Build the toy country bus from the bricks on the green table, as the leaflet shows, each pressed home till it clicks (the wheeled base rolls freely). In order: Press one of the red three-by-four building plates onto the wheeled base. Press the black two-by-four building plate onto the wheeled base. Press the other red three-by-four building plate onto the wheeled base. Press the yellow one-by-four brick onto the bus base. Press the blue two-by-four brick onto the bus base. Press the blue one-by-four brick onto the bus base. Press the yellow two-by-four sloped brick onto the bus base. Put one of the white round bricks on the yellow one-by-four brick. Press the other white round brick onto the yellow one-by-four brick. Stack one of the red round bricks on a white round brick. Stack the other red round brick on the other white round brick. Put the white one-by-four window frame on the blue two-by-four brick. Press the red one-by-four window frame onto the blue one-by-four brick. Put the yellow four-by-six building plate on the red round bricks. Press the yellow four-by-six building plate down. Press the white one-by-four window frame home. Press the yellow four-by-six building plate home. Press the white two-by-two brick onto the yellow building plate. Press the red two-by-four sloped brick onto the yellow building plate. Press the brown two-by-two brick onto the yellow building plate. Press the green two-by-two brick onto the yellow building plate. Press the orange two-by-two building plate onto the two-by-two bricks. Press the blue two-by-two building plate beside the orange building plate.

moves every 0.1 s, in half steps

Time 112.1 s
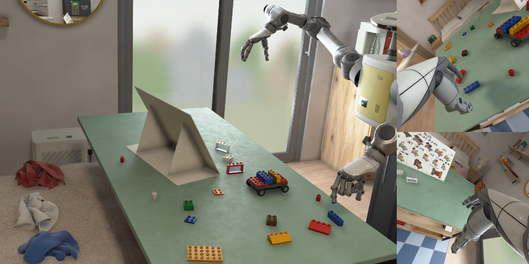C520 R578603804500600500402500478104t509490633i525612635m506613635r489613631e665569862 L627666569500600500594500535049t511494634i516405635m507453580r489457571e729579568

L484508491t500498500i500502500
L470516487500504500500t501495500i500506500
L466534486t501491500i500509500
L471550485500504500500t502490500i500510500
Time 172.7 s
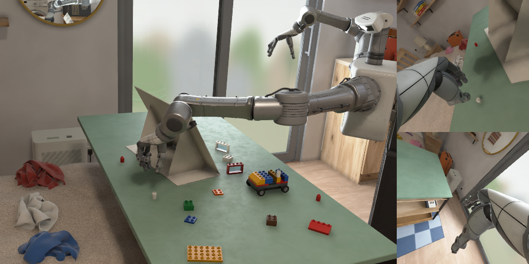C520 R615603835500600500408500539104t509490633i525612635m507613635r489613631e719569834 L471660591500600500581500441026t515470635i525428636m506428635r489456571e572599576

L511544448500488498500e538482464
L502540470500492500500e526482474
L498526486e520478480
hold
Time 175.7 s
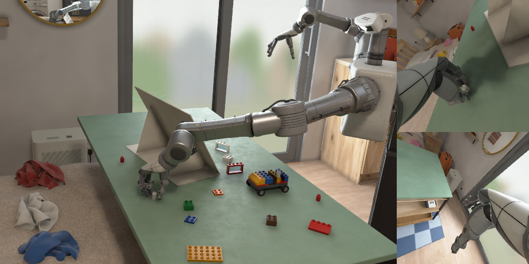C520 R615603835500600500408500539104t509490633i525612635m507613635r489613631e719570834 L473682590500600500584499445026t515470635i525428636m506428635r489456571e572608575

Lt501493500i500506500m500505500
L494504494t501494500i500506500m500505500
Lt501494500i500506500m500505500
Lt501494500i500506500m500505500
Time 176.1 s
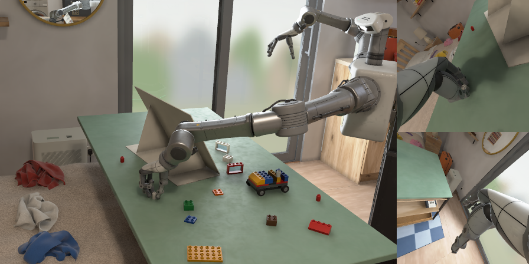C520 R615603835500600500408500539104t509490633i525612635m507613635r489613631e719570834 L473682590500600500584499445011t516463635i526435636m506435636r489456571e572608575

Lt501494500i500506500m500505500
Lt500500499i500501499m500505500
Lt500500499m500503500
Lt501489497i499507498m500502498
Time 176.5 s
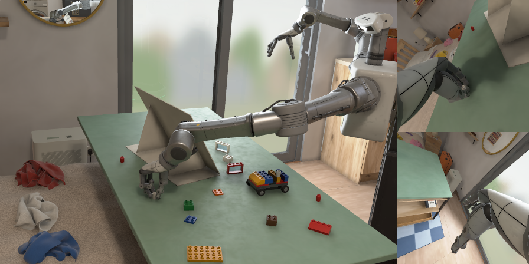C520 R615603835500600500408500539104t509490633i525612635m507613635r489613631e719570834 L473682590500600500584499445009t516463635i526437636m506439636r489456571e572608575

Lt502483495i499509498m500503497r500500497
Lt502483495i498509498m500504497
Lt502485495i498509497m500505498r500500497
Lt501486496i497510497r500500497
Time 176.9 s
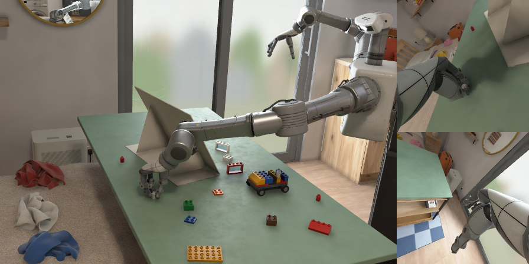C520 R615603835500600500408500539104t509490633i525612635m507613635r489613631e719570834 L473682590500600500584499445006t517460635i527437636m507438635r489456568e572608575

L492502496t501486496r500500497
L492498496t501486496m500505498r500500497
L494492496t501486496r500499497
L494482496t501486495r500499497
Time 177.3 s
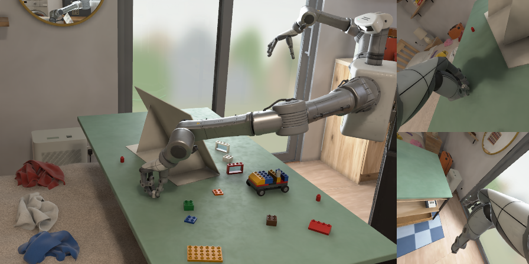C520 R615603835500600500408500539104t509490633i525612635m507613635r489613631e719570834 L473680590500600500584499445006t517460635i526437637m507438635r489456563e573607575

L494468496t501486495r500499497
L492450496t501486495r500499498
L494434496t501486496
L494428496t501486496r500499499e524436478
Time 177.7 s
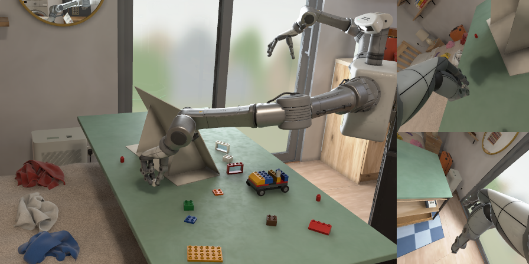C520 R615603835500600500408500539104t509490633i525612635m507613635r489613631e719570834 L473667590500600499584500445006t517460635i526437637m507438635r489454561e574602573

L494434496t501486496
L494454498t501486495
L494482498t501486495
Lt501486495
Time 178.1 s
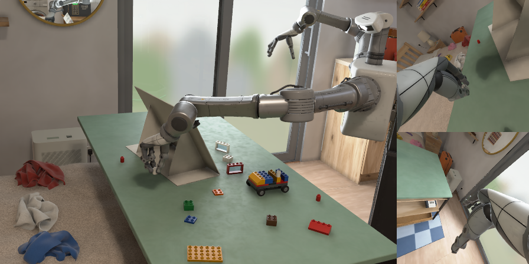C520 R615603835500600500408500539104t509490633i525612635m506613635r489613631e719569834 L473659590500600499584499446006t517460635i526437637m507438635r489454560e575596572

Lt501486495
Lt501486496
Lt501486496 B500497504
Lt501486496 B498486516
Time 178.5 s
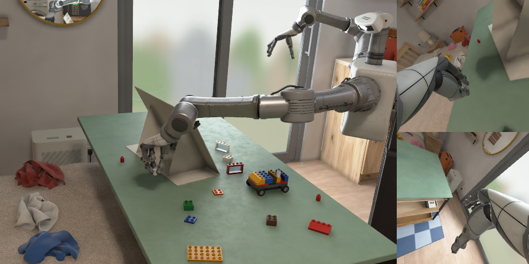C520 R614603834500600500407500538104t509490633i525612635m506613635r489613631e718569834 L474659589500600500584499446006t517460635i526437637m507438635r489454560e576596572

Lt501486495 B495470533
Lt501486495 B494457549
Lt501486495 B494449558
Lt501486496 B494448558
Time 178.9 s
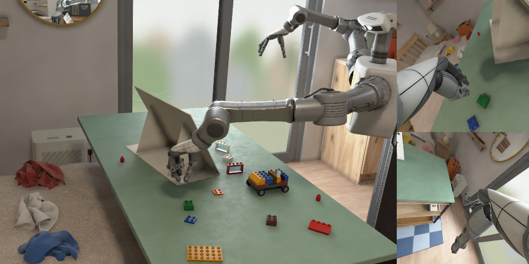C520 R602604841500600499403501524104t509490633i525612635m506613635r489613631e707570851 L500658577500600499591499459006t517460635i526437637m507438635r489454560e599596573

Lt501486496 B494454551
Lt501486495 B494467538
Lt501486495 B497484518
Lt501486495
